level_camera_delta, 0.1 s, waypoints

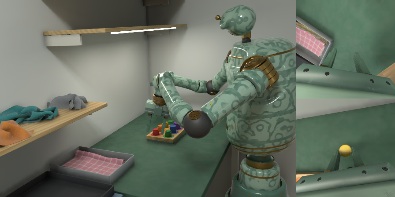R 23 496 1736, -37 92 13, 33 0 94, 34. L 8 428 1180, -21 98 2, 97 21 -12, 51. Base. Camera 579, -1 24 97, 100 5 0

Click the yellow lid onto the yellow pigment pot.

R516494420500489499466 L500501500500501499500 B500499500
